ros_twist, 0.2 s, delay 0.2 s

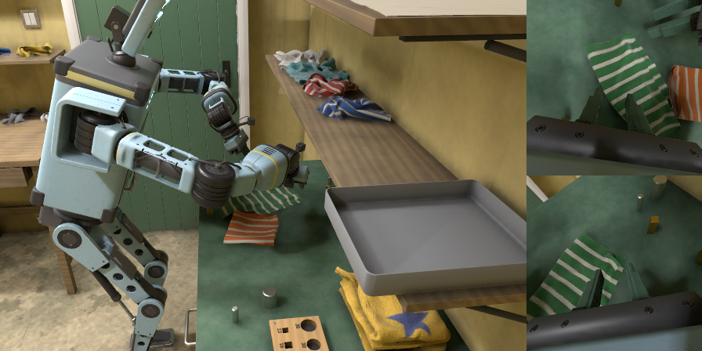R 613 -45 887, 28 57 -77, 90 -44 0, 36. L 466 68 919, 50 -17 -85, -32 -95 1, 36. Base. Camera 373 -1305 1600, 9 88 -47, 99 -10 0

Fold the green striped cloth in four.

right_twist: {linear: {x: 0.010, y: 0.018, z: -0.018}, angular: {x: 0.07, y: -0.04, z: 0.27}}
right_gripper: {position: 0.039}
left_twist: {linear: {x: 0.075, y: 0.031, z: -0.032}, angular: {x: -0.06, y: -0.15, z: -0.58}}
left_gripper: {position: 0.036}
cmd_vel: {linear: {x: 0.000, y: 0.000}, angular: {z: 0.00}}
